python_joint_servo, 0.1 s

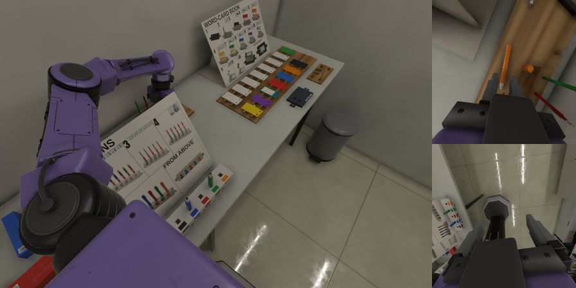R joints 170 40 42 113 -2 -107 80, 380 -188 416, 0 0 -100, 0 -100 0, 94. L joints 96 64 54 59 -38 -104 -147, 450 565 60, -33 -6 -94, -18 98 0, 28. Torso joints 767. Base. Head 36 54. Camera 109 43 674, 48 35 -81, 59 -81 0
right.servo_j([2.962, 0.693, 0.726, 1.965, -0.034, -1.868, 1.392])
right.gripper.move(0.094)
left.servo_j([1.684, 1.118, 0.943, 1.028, -0.663, -1.813, -2.566])
left.gripper.move(0.028)
torso.move(0.767)
base.move(0.000, 0.000, 0.000)
head.move(0.629, 0.943)

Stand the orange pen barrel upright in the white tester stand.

left.servo_j([1.643, 1.124, 0.932, 1.048, -0.689, -1.738, -2.593])
head.move(0.626, 0.941)
